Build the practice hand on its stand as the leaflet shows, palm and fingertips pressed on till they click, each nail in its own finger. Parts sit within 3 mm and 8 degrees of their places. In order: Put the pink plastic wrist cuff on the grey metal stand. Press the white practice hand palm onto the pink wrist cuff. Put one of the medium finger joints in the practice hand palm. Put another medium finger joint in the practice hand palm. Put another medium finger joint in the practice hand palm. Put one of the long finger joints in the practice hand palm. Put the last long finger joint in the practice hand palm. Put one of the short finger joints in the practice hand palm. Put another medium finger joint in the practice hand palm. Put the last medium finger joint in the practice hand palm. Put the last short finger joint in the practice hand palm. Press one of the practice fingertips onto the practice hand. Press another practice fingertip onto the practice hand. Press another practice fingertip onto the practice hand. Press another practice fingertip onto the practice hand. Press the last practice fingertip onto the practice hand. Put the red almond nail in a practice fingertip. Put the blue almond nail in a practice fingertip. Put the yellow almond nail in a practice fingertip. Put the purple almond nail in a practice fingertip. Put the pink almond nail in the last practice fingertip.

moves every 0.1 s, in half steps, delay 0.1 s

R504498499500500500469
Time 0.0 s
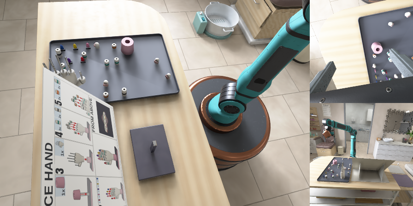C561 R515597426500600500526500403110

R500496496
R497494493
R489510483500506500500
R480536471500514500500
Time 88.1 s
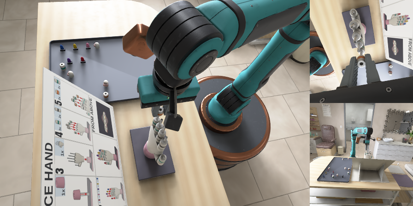C561 R523608303500600500403500477016

hold
hold
R501502502
R503508501
R503514501
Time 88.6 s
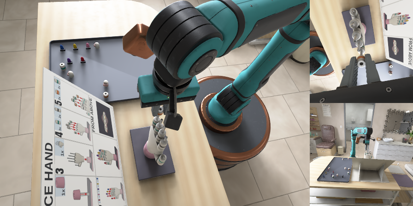C561 R523609303500600500403500477016

R503520501
R501528502
R501534502
R503534501
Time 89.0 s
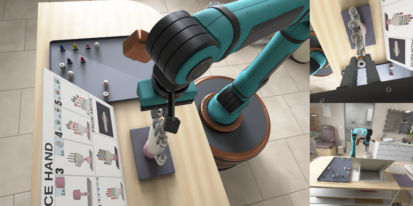C561 R523613303500600500403500477016

R503526501
R503514501
hold
hold
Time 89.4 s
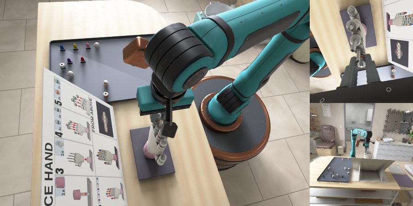C561 R523618303500600500403500477016

hold
R501498502500500500519
hold
hold
hold
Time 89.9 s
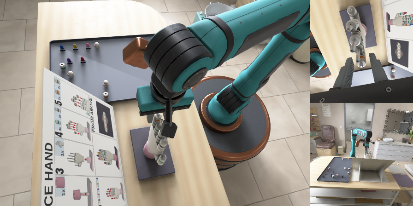C561 R523618303500600500403500477035

R503494503
R500478506
R498460516
R486450542
R474454572
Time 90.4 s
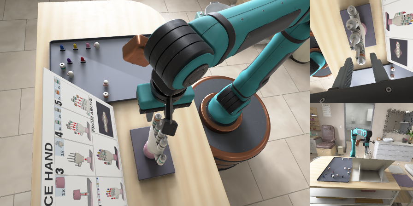C561 R522615304500600500403500477035

R455474596
R442496606
R423518602
R412530596
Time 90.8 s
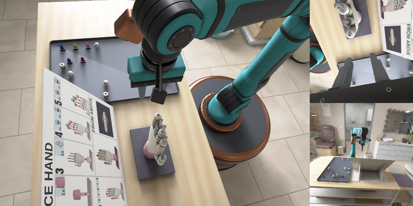C561 R516610317500600500403500477035

R402536591
R398540586
R397540582
R395542579
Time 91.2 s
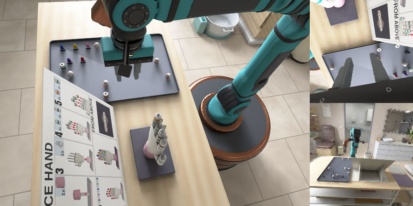C561 R500615333500600500403500477035

R394544577
R392546575
R393548573
R392548571
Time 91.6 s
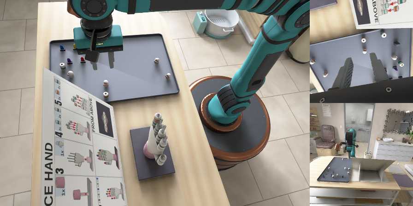C561 R481623346500600500403500477035

R394550570
R394552570
R396556570
R397560567
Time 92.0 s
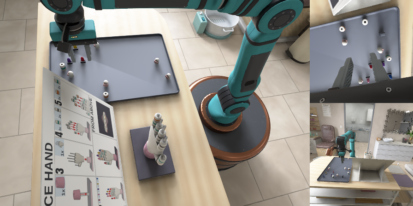C561 R463632358500600500403500477035

R402566563
R411572559
R430574546
R451570534
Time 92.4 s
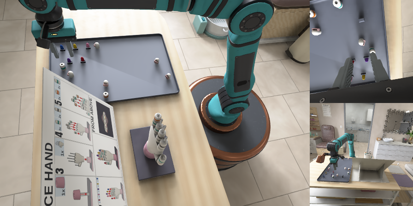C561 R445643369500600500403500477035

R473558519
R490542508
hold
R502508499
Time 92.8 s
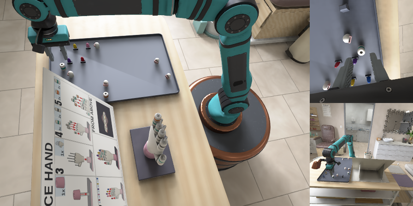C561 R439654373500600500403500477035

hold
hold
hold
hold
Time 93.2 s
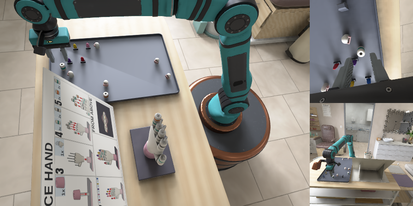C561 R438655373500600500403500477035

R503496497
hold
R503496497
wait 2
R504516499
R504534499
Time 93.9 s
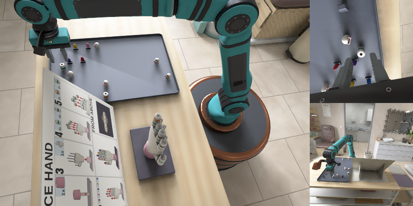C561 R439655373500600500403500477035

R504546499
R501544497
R502532499
R502522499
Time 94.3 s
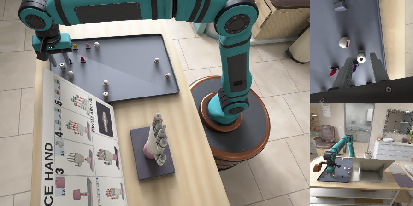C561 R439662373500600500403500477035

hold
hold
hold
R504498499501502502474
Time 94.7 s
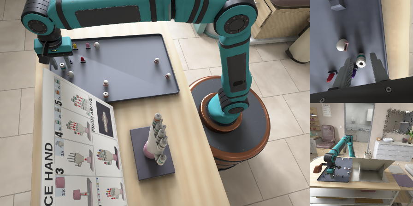C561 R439665373500600500403500477035

hold
hold
R502496499500500500500
R502494499
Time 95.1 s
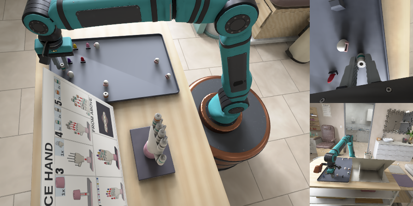C561 R439665373499600500402499478017

R502478499
R507456495
R519424488
R535402478
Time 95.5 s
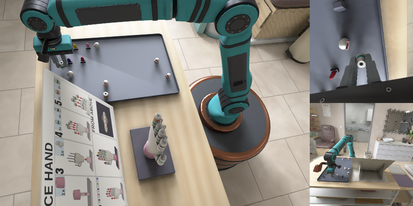C561 R439661373500600500402500478017

R554394469
R572398458
R587410448
R596420444
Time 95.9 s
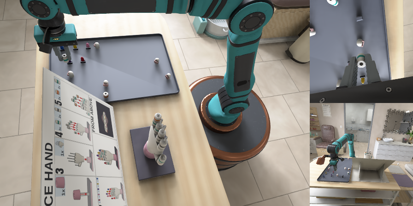C561 R448644367499600500402499478017

R603432439
R606438436
R607442433
R606444430
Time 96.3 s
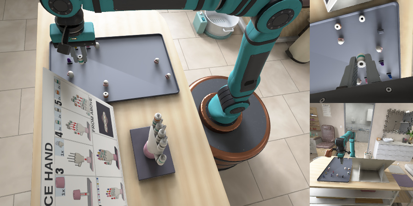C561 R466633357499600501402499478017

R603444429
R600446425
R598446420
R595446417
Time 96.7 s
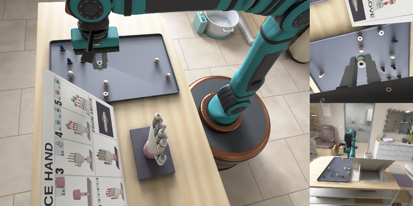C561 R485623343499600501402499478017

R591444412
R588444411
R585446408
R581446405
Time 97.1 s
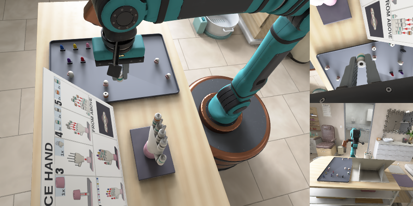C561 R498615330499600501402499478017

R580446401
R577448400
R576452402
R572456408
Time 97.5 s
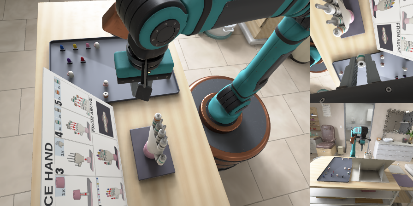C561 R514605311499600501402499478017

R562464421
R550474434
R534490455
R520500473
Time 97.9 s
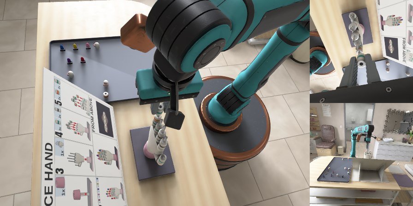C561 R522601300499600501402499478017

R511506489
hold
hold
hold
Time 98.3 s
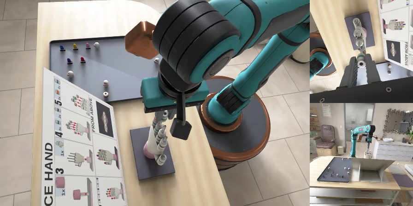C561 R524602297500600500402500478017

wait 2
R500496504
R500496506
hold
R501498504
hold
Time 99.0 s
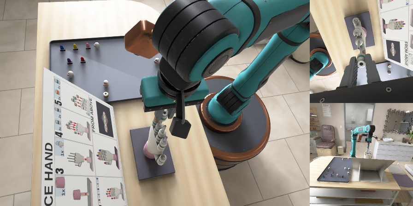C561 R524602298500600500402500478017

hold
R503504501
R503510503
R503520503500498500500
R501526504
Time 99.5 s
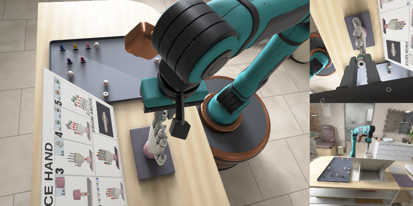C561 R524603298499600500402500478017

R501538502
R501546502
R503544501
R503534501
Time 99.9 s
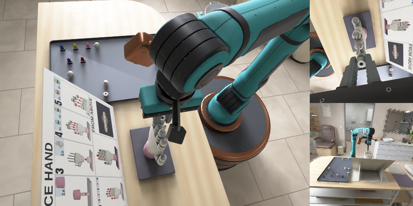C561 R524611298500600500403500477017

R503518501
hold
hold
hold
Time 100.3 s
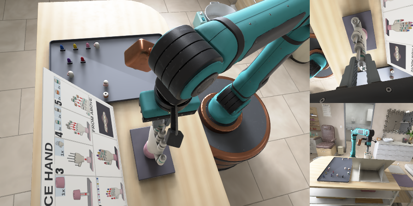C561 R524613298500600500403500477017

R501498504500500500518
hold
hold
hold
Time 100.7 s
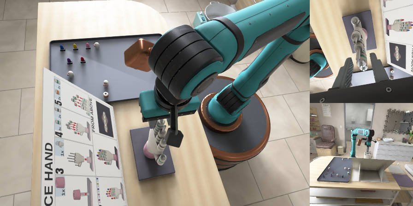C561 R524613298500600500403500477035

R503494501
R503478501
R499458503
R492448514
R483452528
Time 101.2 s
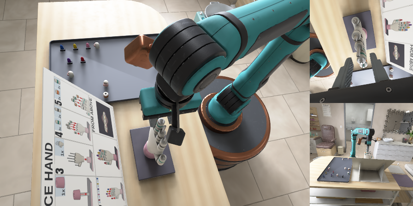C561 R524610298500600500403500477035

R463476555500502500500
R444502577498504501500
R429526595494512502500
R423540602491522504500
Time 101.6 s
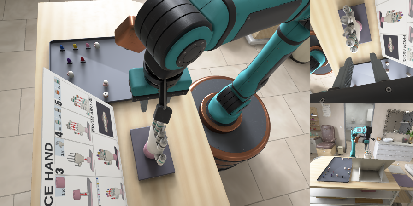C561 R517607307500600500402500479035

R424548604489530504500
R421552603489534506500
R423556602489536504500
R423558600487536505500
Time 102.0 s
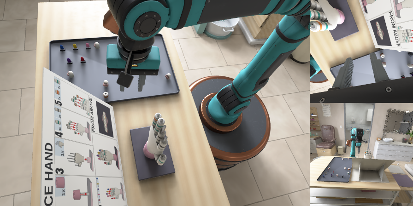C561 R503615324497600493400497495035

R423560600487536505500
R422562598487536505500
R420564595484536504500
R418566589482536505500
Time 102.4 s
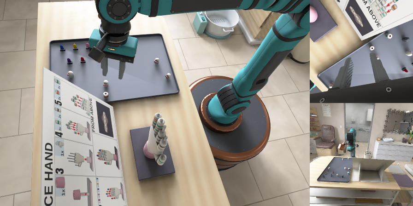C561 R489625341493599486401496517035

R415568581478536504500
R413568570474534506500
R416566545474530506500
R424560514478524504500
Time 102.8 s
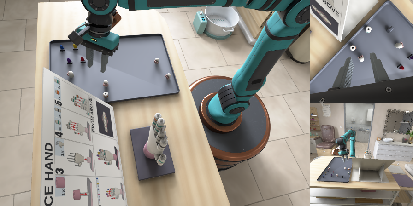C561 R472639355487595473408498539035

R440552467484516504500
R456544429
R471540413
R481540422
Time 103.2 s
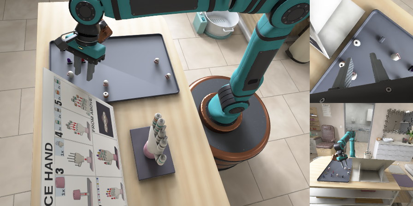C561 R464647348484593467411500545035

R491540448
R496534472498500501500
R501520491
hold
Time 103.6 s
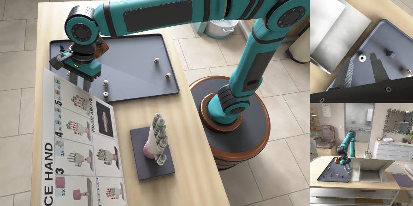C561 R462654339483593467411500545035

hold
R502498499
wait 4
R501498497
hold
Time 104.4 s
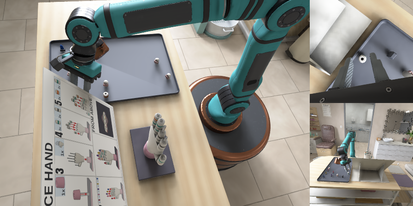C561 R462654339483593467411500545035

hold
hold
R504516500
R504536500
R504548500
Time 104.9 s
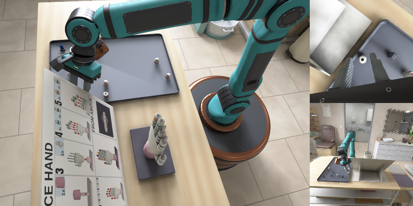C561 R462655339483593467411500545035

R502546499
R502534499
R502522499
R503510501
